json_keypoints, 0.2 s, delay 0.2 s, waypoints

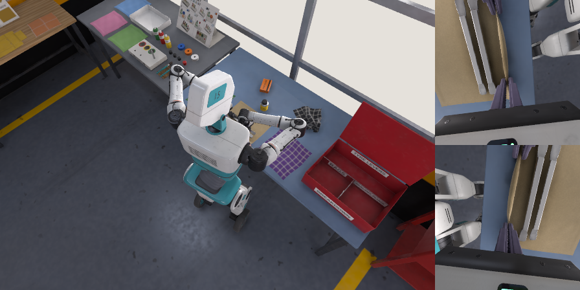R 297 -29 15, 0 0 -100, 97 -23 0, 3. L 339 144 16, 1 0 -100, -97 23 -1, 8. Base. Camera -461 -442 1489, 37 32 -87, 53 -84 -8
{"right": {"points": [296.7, -29.1, 135.2, 285.5, -26.4, 15.2, 307.6, -31.6, 15.2]}, "left": {"points": [337.7, 144.8, 136.5, 325.1, 147.5, 16.3, 352.7, 140.9, 16.6]}, "base": [0.0, 0.0, 0.000]}

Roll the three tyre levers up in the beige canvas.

{"right": {"points": [304.8, -32.5, 141.1, 290.2, -28.9, 21.6, 310.6, -33.7, 20.8]}, "left": {"points": [344.8, 143.0, 142.4, 328.1, 146.8, 22.9, 355.3, 140.3, 22.1]}}
